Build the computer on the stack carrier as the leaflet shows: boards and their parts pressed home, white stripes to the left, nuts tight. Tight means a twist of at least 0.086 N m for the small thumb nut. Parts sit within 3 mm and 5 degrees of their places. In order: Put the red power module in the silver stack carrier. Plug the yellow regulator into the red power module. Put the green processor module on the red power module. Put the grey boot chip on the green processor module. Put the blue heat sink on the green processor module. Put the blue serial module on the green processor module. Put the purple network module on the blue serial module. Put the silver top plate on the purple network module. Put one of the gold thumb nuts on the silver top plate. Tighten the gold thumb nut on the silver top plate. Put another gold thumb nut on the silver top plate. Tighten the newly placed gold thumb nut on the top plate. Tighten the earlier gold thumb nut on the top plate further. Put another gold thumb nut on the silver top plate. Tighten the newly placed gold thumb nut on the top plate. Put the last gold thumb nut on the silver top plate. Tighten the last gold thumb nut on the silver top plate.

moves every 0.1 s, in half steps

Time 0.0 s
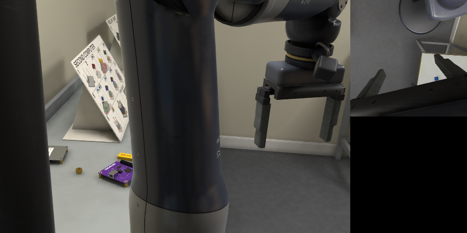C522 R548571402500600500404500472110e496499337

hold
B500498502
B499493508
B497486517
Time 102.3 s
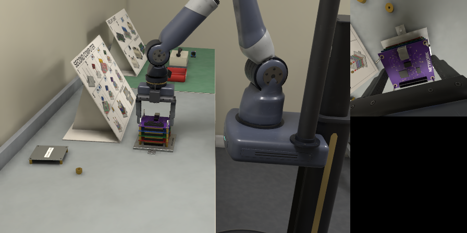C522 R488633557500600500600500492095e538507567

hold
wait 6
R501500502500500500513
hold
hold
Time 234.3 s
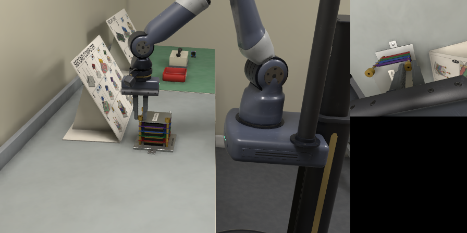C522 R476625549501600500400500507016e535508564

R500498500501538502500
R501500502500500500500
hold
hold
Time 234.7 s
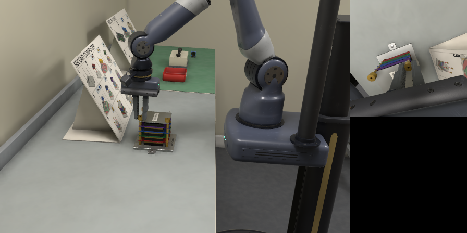C522 R476625549500600501401500515016e535508564

hold
hold
R501500502500500500500
R501500502500514500500
R501500502500528500500
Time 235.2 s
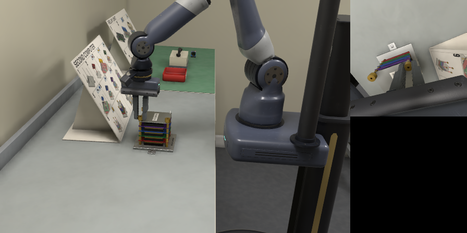C522 R476625549500600501402500518016e535508564

R501500502500534500500
R501500502500534500500
R501500502500524500500
R501500502500518500500
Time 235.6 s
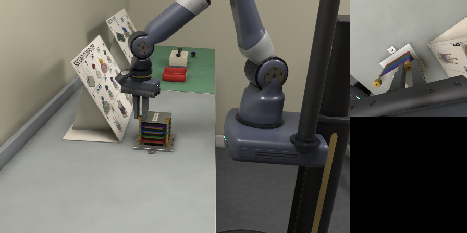C522 R477625549501600501408500539016e535508564

R501498502500514500500
R501498502500512500500
R501498502500512500500
R501498502500512500500
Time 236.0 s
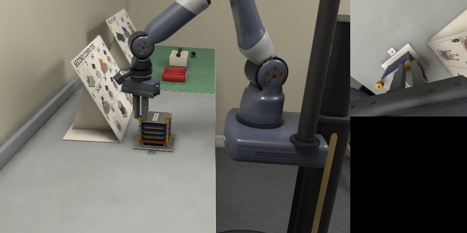C522 R477625549501600501412500547016e535508564

R501498502500508500500
hold
hold
R501498502500502500510
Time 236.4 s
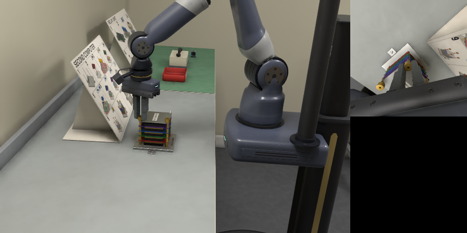C522 R477625549501600501413500549016e535508564

hold
hold
hold
R501492502
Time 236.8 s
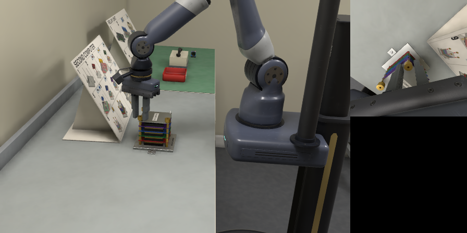C522 R477625549501600501413500550026e535508564

R501480502
R501458504500498500510
R499430511498494501500
R496432537498480501500
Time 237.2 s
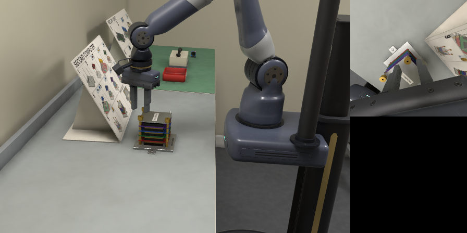C522 R476616550500600500412500548036e540505566

R495456573500458503500
R493486600500444503500
R491506607500440503500
R491516610500436503500
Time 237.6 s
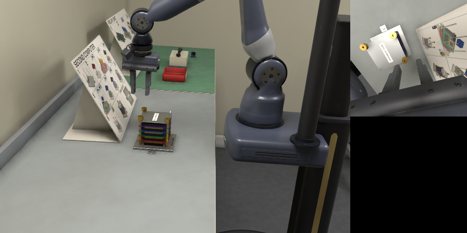C522 R475611566499600499402499518036e544504573

R492520609500436503500
R491522610501436504500
R492522609501436504500
R492520609501436504500
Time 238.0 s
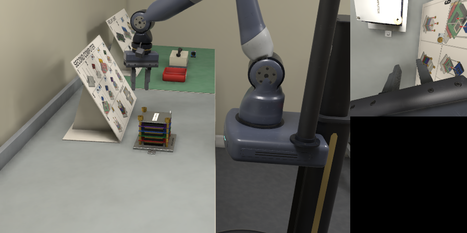C522 R472616593496600497407496464036e540506582

R491520610502436506500
R489518608502436506500
R491518607504436505500
R491520607504436505500
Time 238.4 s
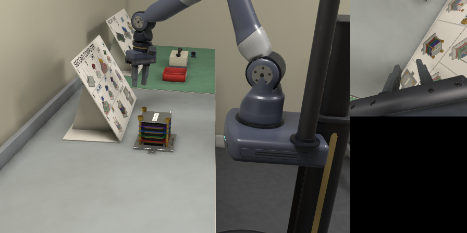C522 R470620617494600496434493425036e534510593

R492520609504436505500
R492520609503436507500
R491520607503436507500
R491518604505436506500
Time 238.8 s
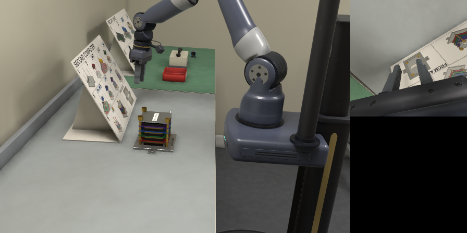C522 R467625641492600494477492403036e529518606

R491518607506436508500
R492520609506436508500
R491520607506436508500
R476520598505442506500
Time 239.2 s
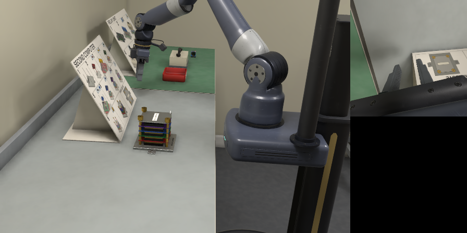C522 R465629665490599493526496404036e525529621

R453522582505450506500
R427524556504464505500
R408522525503484503500
R402518502
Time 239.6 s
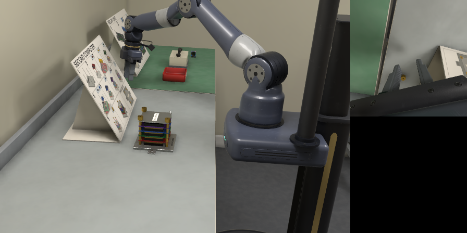C522 R453634678489599492551498414036e516548630

R407516495
R425512499
R448508498501500502500
R470502498
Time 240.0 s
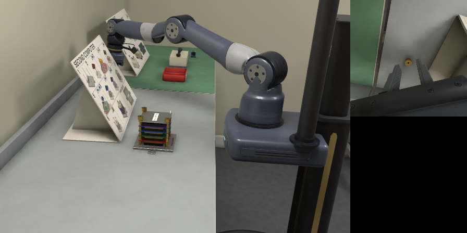C522 R433638678489599492551499414036e506571630

R488498497
hold
hold
hold
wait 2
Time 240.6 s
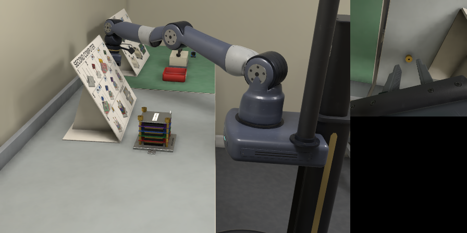C522 R431638677488599493551500414036e505575630

R502496499
hold
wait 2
R502508496
R502518496
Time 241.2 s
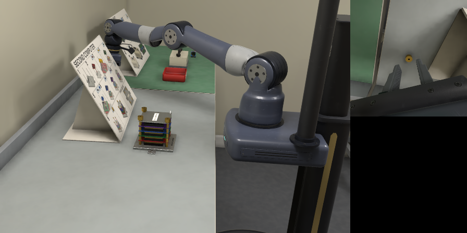C522 R431638677488599493551500414036e505574630

R501532494
R499540496
R500536497
R502522499
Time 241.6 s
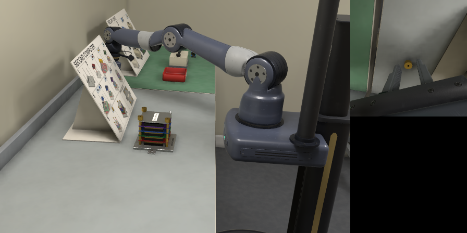C522 R431646677488599493551499414036e504577630

R504510499
hold
R502498499
R500498500500498500476
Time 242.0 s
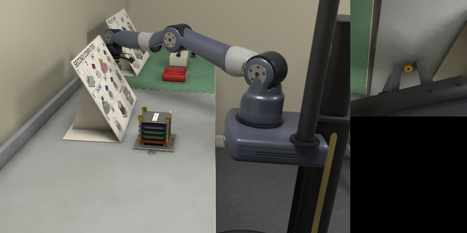C522 R431648677488599493551500414036e504577630

hold
hold
hold
hold
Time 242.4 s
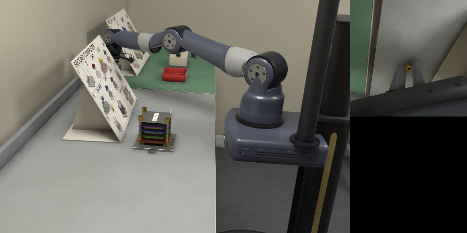C522 R431648677488599492552499414016e504579630

hold
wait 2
R503486497
R507470499
R525452506
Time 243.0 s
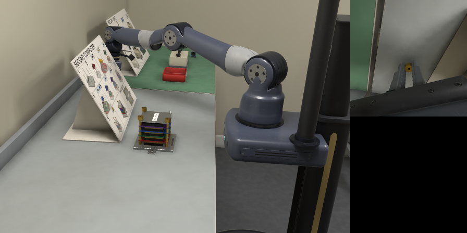C522 R432644677488599492552499414016e505576630

R548438512
R567428510502496499500
R577428497502490499500
R573436467504474499500
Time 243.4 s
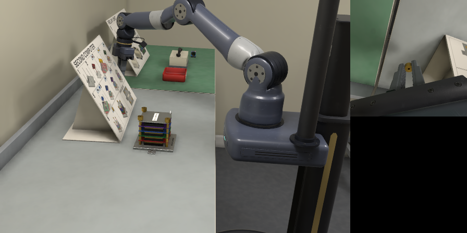C522 R446629678489599493556501417016e513552629

R564446439504460499500
R553456416505450496500
R547464406505444496500
R543466404505444496500
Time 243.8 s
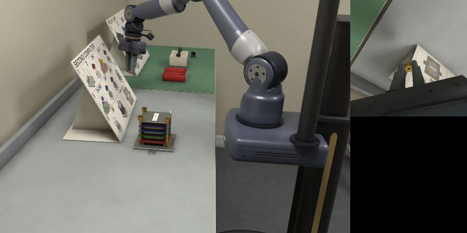C522 R457620660493600494584503445016e522530618

R546464404505444496500
R546464404503444497500
R545466405502444496500
R543468404502444496500
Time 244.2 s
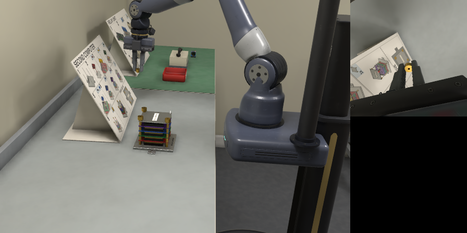C522 R467613639498600495599502486016e531516604

R542470405500444497500
R543478404500444497500
R545486403499442496500
R547498401499442496500
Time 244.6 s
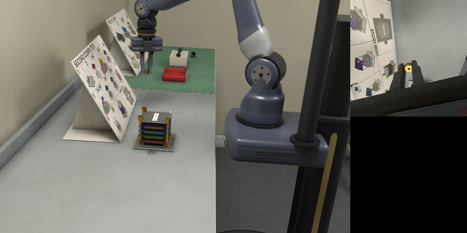C522 R477609617502600496596499529016e540507592

R545508403499442496500
R545514403497444497500
R544516401496442495500
R545514403496442495500
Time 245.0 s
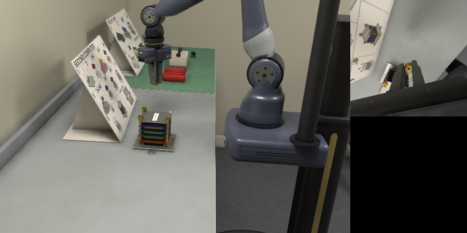C522 R487612596507600497573497568016e547503582

R545514403495444497500
R543514404495444497500
R543516407493444495500
R541518411493448495500
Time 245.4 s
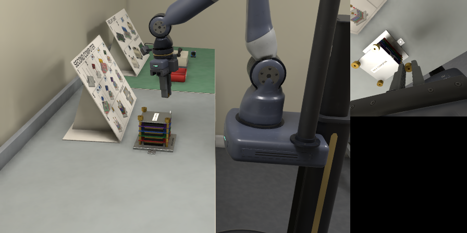C522 R497616574512599497538498593016e552501576

R534518424495456497500
R521522453496474498500
R507524484497490500500
R502516499497498500500
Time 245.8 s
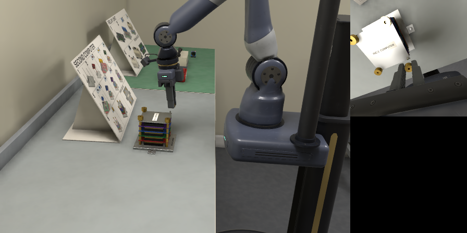C522 R501621566513599497521500598016e551501572

hold
hold
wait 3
R498500501
hold
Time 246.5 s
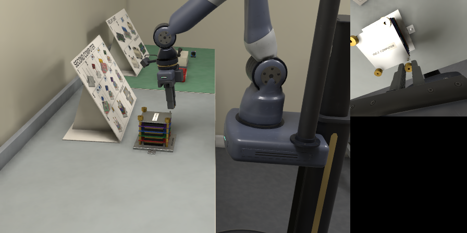C522 R501621566513599497521500598016e550502573

hold
hold
R495504504
R492508506
R494508505
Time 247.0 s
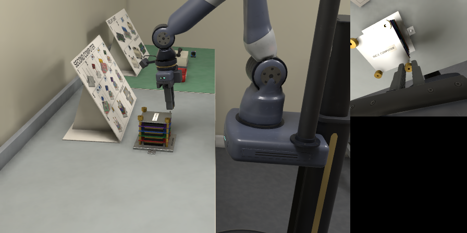C522 R500622566513599497521500598016e549502573

R498508501
R501508502
R501508502
R501506502
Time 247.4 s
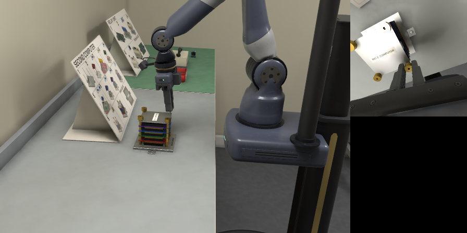C522 R499624566513599497521500598016e547503573

R501508502
hold
hold
R501500502507550499490
